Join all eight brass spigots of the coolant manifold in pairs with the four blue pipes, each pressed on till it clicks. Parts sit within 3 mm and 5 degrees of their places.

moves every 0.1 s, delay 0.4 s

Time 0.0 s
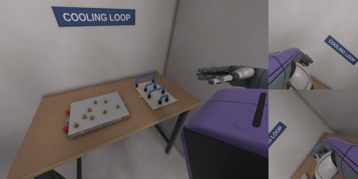C535 R560538322406523527531519593096t515488623i521606624m504606625r487607622e593593257 L424534287566525571571510431096t515512623i521394624m504394625r487393622e413591198

hold
R500500502
R501500507502501498500
R502501517504503496500e505495498
R503503528506505492500e510491495
R504505537509507488500e513488495
R504509544512508483500e514486496
R503515549515508477500e515484496
R501521550517507472500e516482496
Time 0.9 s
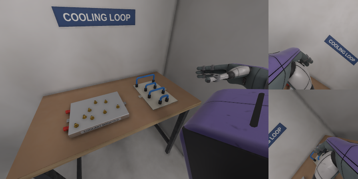C535 R561539328408526530534514593096t515488623i521606624m504606625r487607622e594592257 L424534287566525571571510431096t515512623i521394624m504394625r487393622e413591198

R498527546518505467500e516481496
R493532540519501463500e515480496
R487536532520497461500e514480496
R481539522520493461500e513481497
R478540512519490463500e511482497
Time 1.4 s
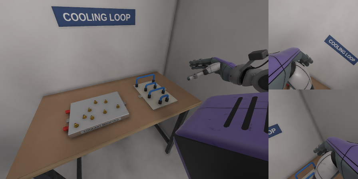C535 R563547352427548549543477587096t515488623i521606624m504606625r487607622e602584255 L424534287566525571571510431096t515512623i521394624m504394625r487393622e413591198

R477537503516487468500e509484498
R478535497512487473500e508486499
R482529494509489479500e506490499
R488519494506492487500
R494510496503495494500
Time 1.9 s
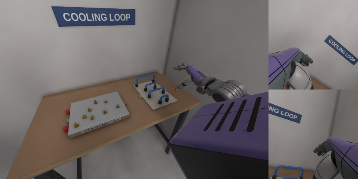C535 R556566365461566564502431573096t515488623i521606624m504606625r487607622e609574254 L424534287566525571571510431096t515512623i521394624m504394625r487393622e413592198

hold
hold
R500499501500500500500
hold
R500502501t500505501i500495501m500495500r500495500
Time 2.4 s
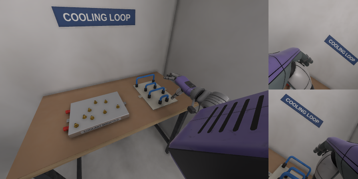C535 R550577363469568567472427562096t515488623i521606624m504606625r487607622e611570253 L424534287566525571571510431096t515512623i521394624m504394625r487393622e413591198

R501507501t500510501i500490501m500489500r500489500
R501512501t500511501i500488501m500488500r500488500
R501516501t500513500i500488500m500488500r500488500
R502518502t500512500i500489500m500488500r500488500
R502519503t500512500i500489500m500488500r500488500
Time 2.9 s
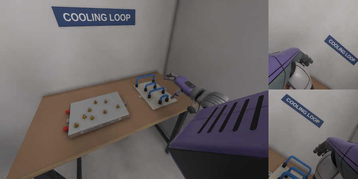C535 R550578363469568567472427562096t515491624i521602625m504604625r488604622e611570253 L424534287566525571571510431096t515512623i521394624m504394625r487393622e414591198

R502517502t500513500i500488500m500488500r500488500
R501514502t500512500i500488500m500488500r500488500
R501512501500501499500t500510500i500488500m500488500r500488500
R501509501t500509500i500495500m500489500r500490500
R501506500t500507500i500494500m500495500r500495500
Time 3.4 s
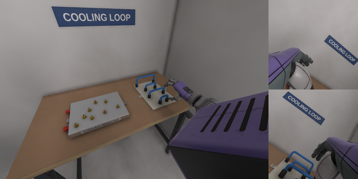C535 R550587364469568567472427562060t515509624i521584626m504584625r488584622e609573252 L424534287566525571571510431096t515512623i521394624m504394625r487393622e413591198

Rt500503500i500496500m500497500r500497500
Rt500499500i500499500
Rt501507498i500495499m500496499
Rt500501500i500499500m500499500
R500502502t500506499i500495499m500498499
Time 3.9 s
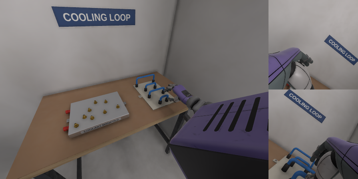C535 R551591364470568567472427562031t515524624i521570626m504569625r488570622e607576252 L424534287566525571571510431096t515512623i521394624m504394625r487393622e413591198

R498506505499500501500t499498501i500501500m500501500
R497510507
R496513508
R496513509t500499500
R496511508
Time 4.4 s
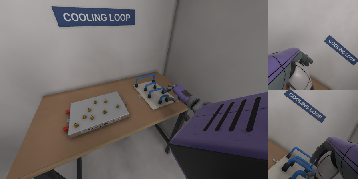C535 R551592365470568567472427562024t515528624i521566625m504567625r488569622e607577252 L424534287566525571571510431096t515512623i521394624m504394625r487393622e413591198

R497508506t500506500i500496500m500496500r500495500
R499505504t500505500
R500503501t500505500i500496500m500496500r500495500
R500501500t500504500i500496500m500496500r500495500
Rt500504500i500496500m500496500r500495500
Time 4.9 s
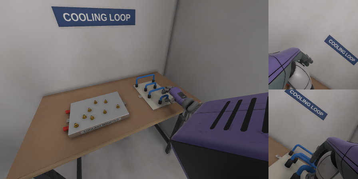C535 R549598369470568566472427563027t515526624i521567625m504567625r488568622e605580256 L424534287566525571571510431096t515512623i521394624m504394625r487393622e413591198

Rt500504500i500496500m500496500r500495500
Rt500504500i500496500m500496500r500495500
Rt500505500i500501500m500496500r500495500
Rt500503499i500498500m500500499r500497500
R500501500t501510496i500495498m500498499r500498499
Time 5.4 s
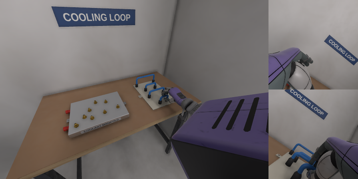C535 R549599370470568566472427563013t515533624i521561625m504561625r488560622e604581257 L424534287566525571571510431096t515512623i521394624m504394625r487393622e413591198

Rt502516494i499490497m500496498r500496498
Rt502518493i499490496m500495498
R500500500m500495498
R500494500i500490497r501497499
R499487500t501517494
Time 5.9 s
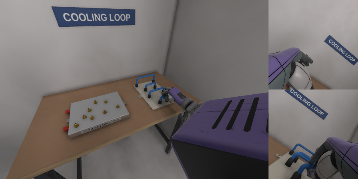C535 R549599370470568566472427562009t515536624i521559625m504559625r487557622e604581257 L424534287566525571571510431096t515512623i521394624m504394625r487393622e414591198

R494478498500499500500
R488473495500498500500
R474473490501496500500
R461477486501493500500
R452481483501490500500
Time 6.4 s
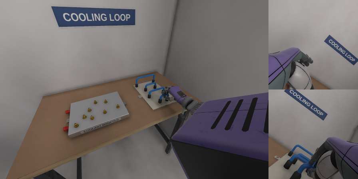C535 R548596370470568566472427563007t516537624i521559626m504558625r488556622e605580257 L424534287566525571571510431096t515512623i521394624m504394625r487393622e413591198

R449483481501488500500
R448486481500488499500
R448490481500488499500
R448493481501487500500e492501528
R446495480501487500500
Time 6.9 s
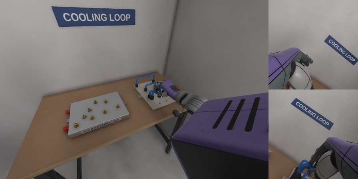C535 R531584363463568563465427558007t516537624i521559626m504558625r488556622e605579261 L424534287566525571571510431096t515512623i521394624m504394625r487393622e414591198

R448497480500487500500
R447498480500487500500
R447499481500487500500
R446500481501487500500
R447501481501488499500
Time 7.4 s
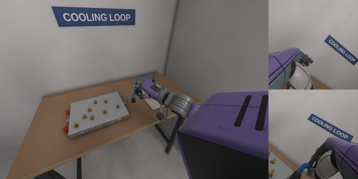C535 R503579353450568554452427548007t516537624i521559626m504558625r488556622e601581275 L424534287566525571571510431096t515512623i521394624m504394625r487393622e413591198

R447501481500488499500
R447500481500487500500
R446501481500487500500
R447502481500487500500t499516494i499489496
R446503481500488500500
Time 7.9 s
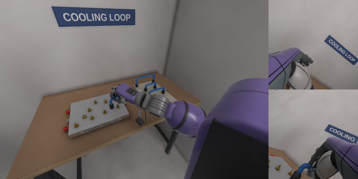C535 R474579342441568543442427536007t516537624i521559626m504558625r488556622e588585291 L424534287565525571571510431096t515512623i521394624m504394625r487393622e413591198

R452504483500490500500
R457505485500493500500
R467507488500496500500
R475510490
R487512495500499501500
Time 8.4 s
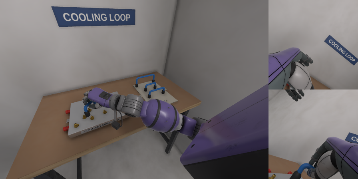C535 R447580332433568530435427522007t515537624i521559626m504558625r488556622e567589304 L424534287565525571571510431096t515512623i521394624m504394625r487393622e413591198

R496511499
R500507500
hold
R500500500
hold
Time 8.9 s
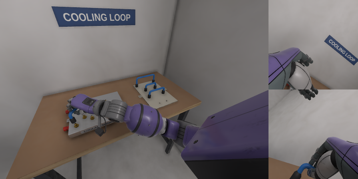C535 R433585327432568526434427518007t515537624i520559626m504558625r488556622e553594304 L424534287566525571571510431096t515512623i521394624m504394625r487393622e414591198

hold
R502501501499498501500
R503503501499497502500
R503504501499497502500
R501504500
R500505500
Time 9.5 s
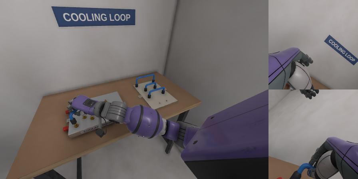C535 R433586327431568526435427518007t515537624i520559626m504558625r488556622e553594303 L424534287566525571571510431096t515512623i521394624m504394625r487393622e413591198

R500507500
R500508500
R500508500
R500508500
R500507500
